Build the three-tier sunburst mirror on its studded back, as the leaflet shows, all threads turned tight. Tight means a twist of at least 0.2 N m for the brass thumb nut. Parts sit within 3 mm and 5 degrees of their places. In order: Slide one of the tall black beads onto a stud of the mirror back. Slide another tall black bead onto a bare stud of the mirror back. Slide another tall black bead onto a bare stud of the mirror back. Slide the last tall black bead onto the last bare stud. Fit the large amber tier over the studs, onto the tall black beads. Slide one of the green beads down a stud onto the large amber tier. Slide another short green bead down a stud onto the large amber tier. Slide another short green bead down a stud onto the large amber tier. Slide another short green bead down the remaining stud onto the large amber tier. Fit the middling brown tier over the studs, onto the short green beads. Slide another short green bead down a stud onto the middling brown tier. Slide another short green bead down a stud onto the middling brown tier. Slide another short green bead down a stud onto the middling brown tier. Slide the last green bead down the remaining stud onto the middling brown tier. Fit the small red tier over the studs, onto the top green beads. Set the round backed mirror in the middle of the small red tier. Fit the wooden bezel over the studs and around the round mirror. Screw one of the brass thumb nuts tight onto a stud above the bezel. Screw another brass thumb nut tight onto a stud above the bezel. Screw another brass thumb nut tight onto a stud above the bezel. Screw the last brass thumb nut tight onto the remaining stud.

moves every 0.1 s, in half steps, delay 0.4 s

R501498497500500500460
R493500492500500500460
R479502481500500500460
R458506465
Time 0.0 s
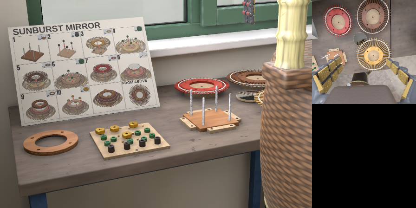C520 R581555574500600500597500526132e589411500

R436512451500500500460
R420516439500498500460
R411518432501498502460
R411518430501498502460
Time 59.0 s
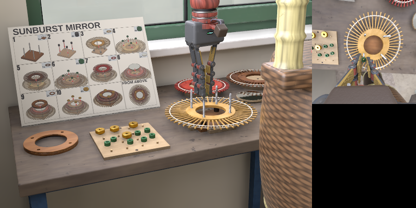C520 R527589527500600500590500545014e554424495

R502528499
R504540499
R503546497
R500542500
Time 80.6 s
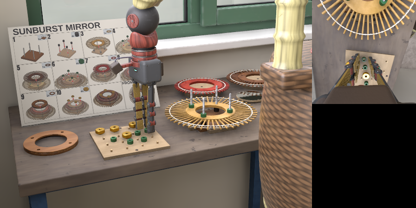C520 R488611520500600500550500413028e525446495

R502496499
hold
R501496497
hold
hold
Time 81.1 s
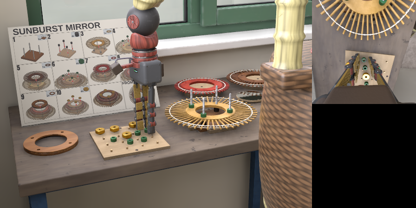C520 R488611520500600500549500413028e525446495

hold
hold
R502496499500500500495
R502490499
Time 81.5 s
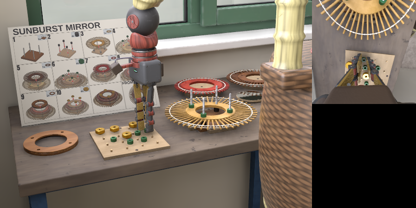C520 R488611520500600500549500413014e525446495

R502478499
R502458499
R504436499
R509416503
R523402512
R543408524
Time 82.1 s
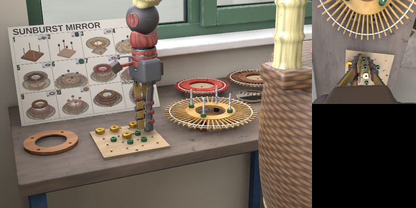C520 R488610520500600500549500413014e526445495

R567430540
R584458553
R593480561
R595494562
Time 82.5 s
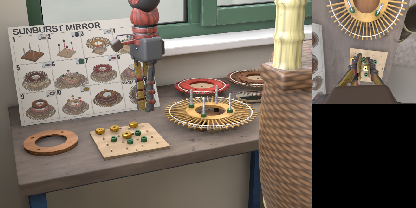C520 R490594521500600500549500413013e533433491

R596498560
R598498559
R599498561
R596500558
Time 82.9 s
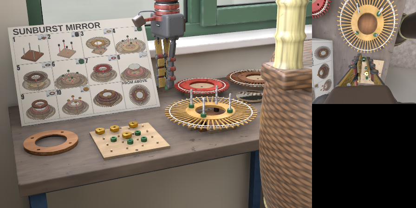C520 R505584531499600499549500413013e546425494

R589504556
R568514542
R541526523
R517526507
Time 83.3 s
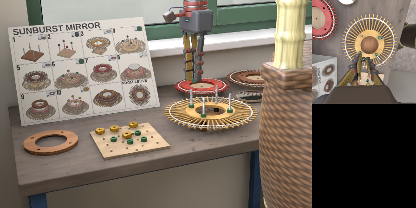C520 R524584544499600499549500413013e556424501

R504514501
hold
hold
hold
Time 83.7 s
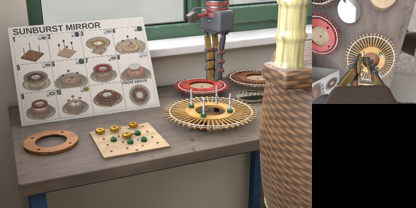C520 R538587553500600499549499413013e563426508

hold
R502502499
R501508497
R501512497
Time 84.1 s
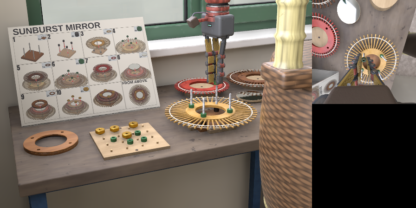C520 R538589553500600500549500413013e562428509

R502516499
R502526499
R502540499
R502546499
